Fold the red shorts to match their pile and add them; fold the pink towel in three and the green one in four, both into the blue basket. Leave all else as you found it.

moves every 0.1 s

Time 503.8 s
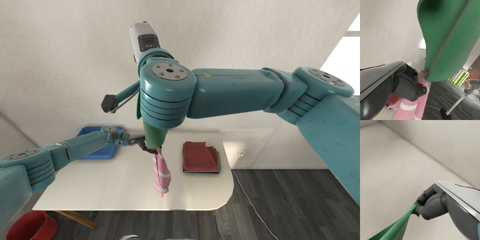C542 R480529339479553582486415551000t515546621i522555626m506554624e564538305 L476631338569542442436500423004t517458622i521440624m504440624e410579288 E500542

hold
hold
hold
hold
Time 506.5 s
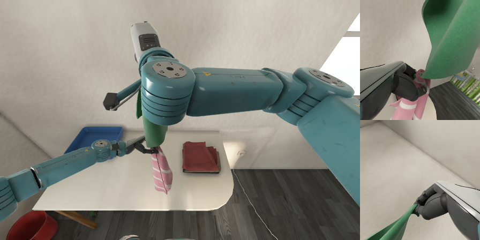C542 R480530341479553582486415551000t515546621i522555626m506554624e564538305 L476632340587543477474499403003t517458622i521441624m504440624e394585271 E500542

R500500502 L500500500500485499500t500494498
R500500502 L500500500500485499500
R500500502 L500500500500484500500
R500500502 L500500499500484500500
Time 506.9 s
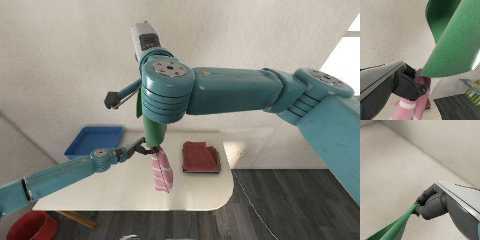C542 R480530342479553582486415551000t515546621i522555626m506554624e565539305 L476631341590542497497500400003t516458622i521441624m504440624e390585266 E500542

R500499502 L500500499500485500500
R501499502 L500500500500485500500
R501500502 L501500500501485500500e500505495
R500500502e502498500 L501500500501484500500
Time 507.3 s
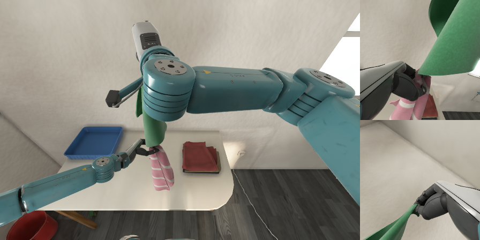C542 R480529343479553582486415551000t515546621i522555626m506554624e565539305 L476631341589543517519500402003t516458622i522441624m504440624e389587262 E500542

R500500503e502497500 L501500500500484500500
L501500500500485500500
R500500502 L501501500500485500500
R500500502 L501501500500484500500
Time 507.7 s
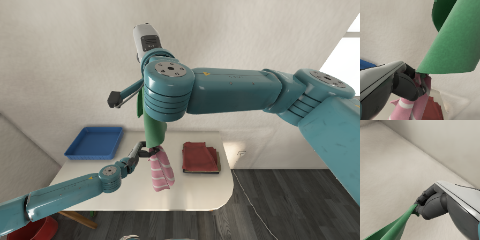C542 R480530344479553582486415551000t515546621i522555626m506554624e565539305 L476632342583543537541500409002t516458622i522441624m504440624e392591260 E500542

R500500502 L501500501500484500500
R500500502 L502499501500485500500
R500500502 L502500500500485500500e514516500
R500499502 L502500500500484500500
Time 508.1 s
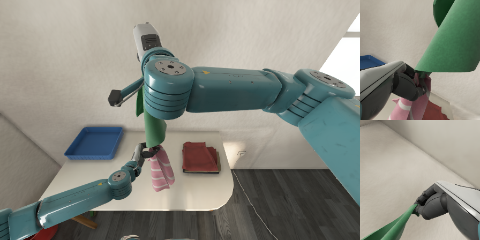C542 R480530345479553582486415551000t515546621i522555626m506554624e565539305 L476632343572543555560500420002t516457622i522441624m504440624e397597259 E500542

R500499502 L502501500500484500500
R500499502 L502499501500485500500
R500500502 L502500501500485500500m500503499
R500500502 L502500501500484500500e525513502
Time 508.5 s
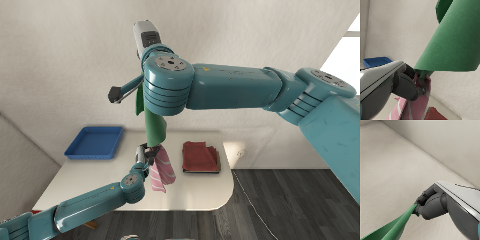C542 R480529346479553582486415551000t515546621i522555626m506554624e565539305 L476631344558543569577500436002t515457622i522441624m504440624e406603259 E500542

R500500502 L502501501500484500500i499505499
R500500503 L502500501500484500500
R501500503 L502500501500484500500
R501500502 L503500501500484500500t501494498
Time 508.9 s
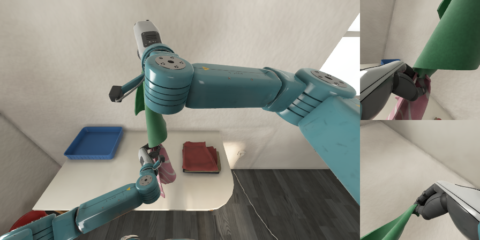C542 R480530347479553582486415551000t515546621i522555626m506554624e566539305 L476631345541543581589499455002t515457622i521441625m504440624e417608259 E500542

R500500502 L503500502500484501500i500505498
R500500502 L503500502500483500500e531506506
R500500502 L502500502500483500500
R500499502 L502500502500484500500
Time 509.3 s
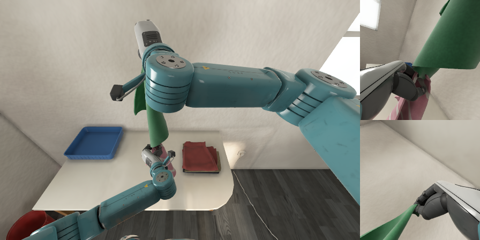C542 R480530348479553582486415551000t515546621i522555626m506554624e566539305 L476631346520543588598500478002t515457622i521441624m504440625e431611261 E500542

R500499502 L502500502500484500500
R500500502 L503500502500484500500
R500500502e502498500 L503500502500484500500
R500500502e501497500 L503500502500484500500e530493511
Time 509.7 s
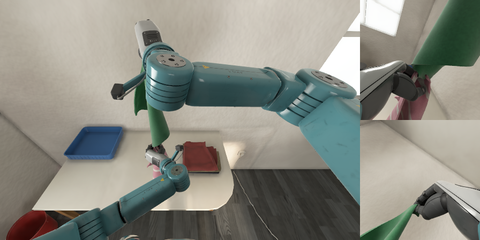C542 R480530349479553582486415551000t515546621i522555626m506554624e566539305 L476632347499543591600500501002t515457622i521441624m504440625e444611263 E500542

R500499502e501499500 L502499502500487500500
Re501500500 L501500501500493500500
R500500500
hold
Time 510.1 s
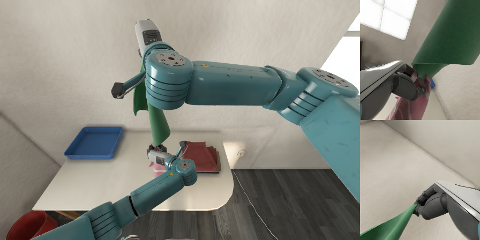C542 R480529350479553582486415551000t515546621i522555626m506554624e566538305 L476631347488542590599500513002t515457622i521441624m504440625e450609266 E500542

hold
hold
hold
R500500500
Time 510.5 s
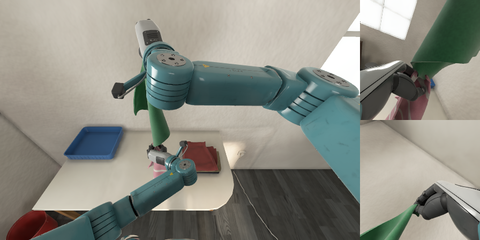C542 R480529349479553582486415551000t515546621i522555626m506554624e566538305 L476631347489542590599499513002t515457622i521441624m504440625e450609266 E500542

R499500499
hold
hold
hold
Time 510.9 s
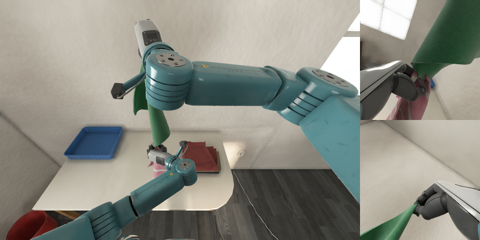C542 R480529349479553582486415551000t515546621i522555626m506554624e566538305 L476631347489542590599499513002t515457622i521441624m504440625e450609266 E500542

hold
hold
hold
hold
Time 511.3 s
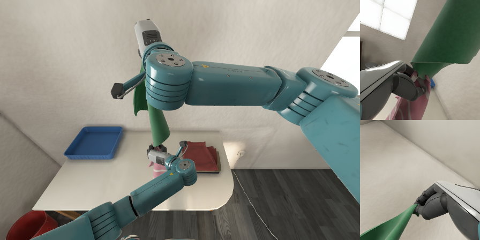C542 R480529349479553582486415551000t515546621i522555626m506554624e566538305 L476631347489542590599499513002t515457622i521441624m504440625e450609266 E500542

hold
hold
hold
hold
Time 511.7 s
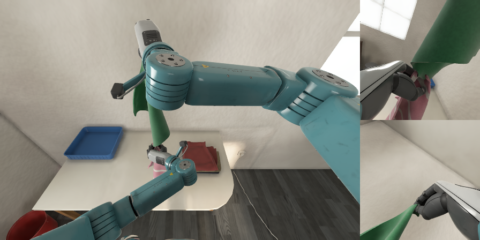C542 R480529349479553582486415551000t515546621i522555626m506554624e566538305 L476631347489542590599499513002t515457622i521441624m504440625e450609266 E500542

hold
hold
hold
hold
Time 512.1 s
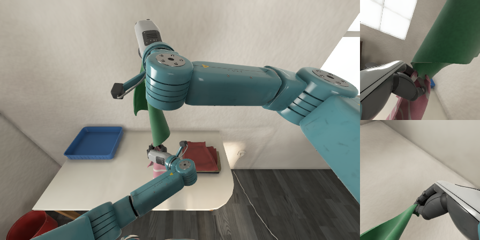C542 R480529349479553582486415551000t515546621i522555626m506554624e566538305 L476631347489542590599499513002t515457622i521441624m504440625e450609266 E500542

hold
hold
Lt501498499i499504499m500503499
Lt501506501i500499500m500499500
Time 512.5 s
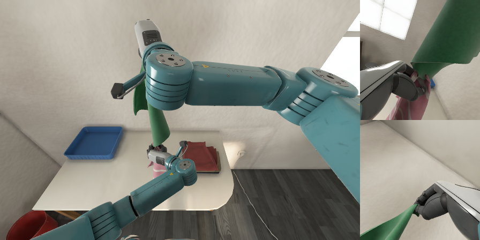C542 R480529349479553582486415551000t515546621i522555626m506554624e566538305 L476631347489542590599499513002t515458622i521441625m504440625e450609266 E500542

Lt501514503i500494501m500495501
Lt501514503i500493501
hold
Lt500504500i500498500m500499500
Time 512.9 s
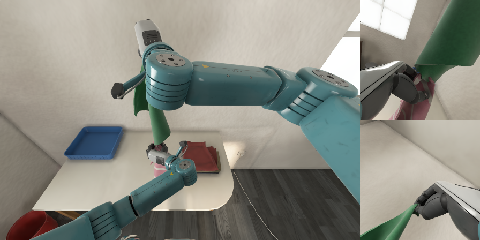C542 R480529349479553582486415551000t515546621i522555626m506554624e566538305 L476631347489542590599499513022t515472625i521435625m504435626e450609266 E500542

Lt500500499
Lt500501500i500499500m500499500
Lt500505500i500495500m500494500
hold
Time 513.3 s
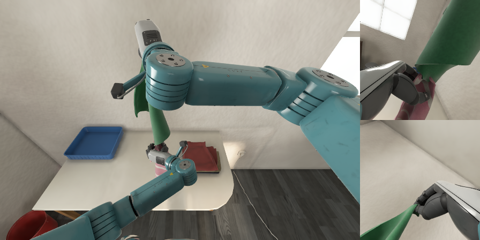C542 R480529349479553582486415551000t515546621i522555626m506554624e566538305 L476631347489542590599499513028t515474625i521432625m504432625e450609266 E500542

Lm500496500
hold
hold
Lt500502500i500498500m500498500
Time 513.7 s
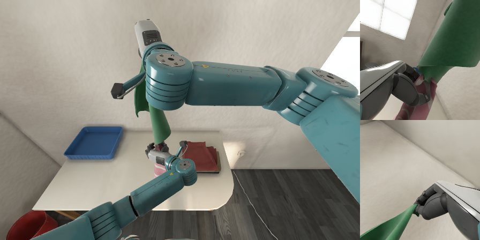C542 R480529349479553582486415551000t515546621i522555626m506554624e566538305 L476631347489542590599499513032t515477624i521430625m504429626e450609266 E500542

Lt500506500i500495500m500495500
Li500495500
hold
hold
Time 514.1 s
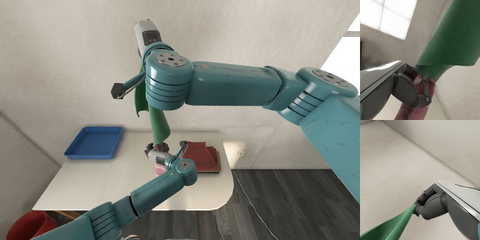C542 R480529349479553582486415551000t515546621i522555626m506554624e566538305 L476631347489542590599499513043t515482624i521425625m504425626e450609266 E500542

hold
Lt500502500i500498500m500498500
Lt500505500i500495500m500494500
Li500495500
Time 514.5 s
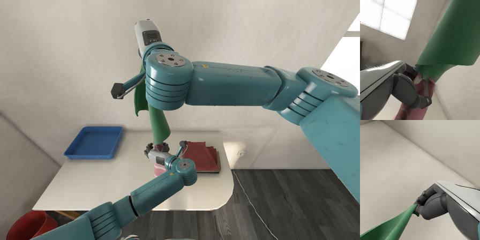C542 R480529349479553582486415551000t515546621i522555626m506554624e566538305 L476631347489542590599499513049t515485624i521421625m504421626e450609266 E500542

hold
hold
hold
Lt500502500i500498500m500499500
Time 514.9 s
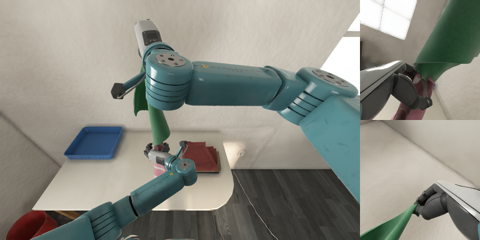C542 R480529349479553582486415551000t515546621i522555626m506554624e566538305 L476631347489542590599499513053t515487624i521419625m504419626e450609266 E500542

Lt500506500i500494500m500495500
hold
hold
Li500499500
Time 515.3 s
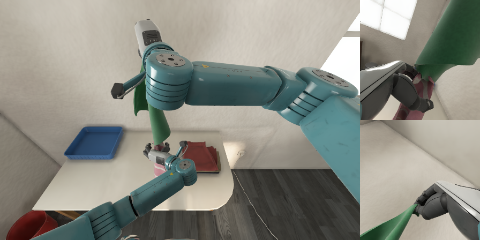C542 R480529349479553582486415551000t515546621i522555626m506554624e566538305 L476631347489542590599499513064t515492624i521414625m504414626e450609266 E500542

hold
Lt500502500i500498500m500498500
Lt500506500i500495500m500494500
Lt500505500
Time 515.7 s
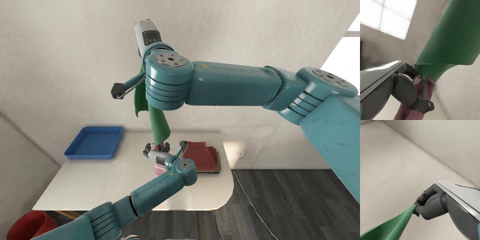C542 R480529349479553582486415551000t515546621i522555626m506554624e566538305 L476631347489542590599499513071t515496625i521410625m504410626e450609266 E500542

hold
L500499499t500502500i500498500m500498500
L499498495500504500500t500503500i500497500m500497500
L498495488500508501500e484509485
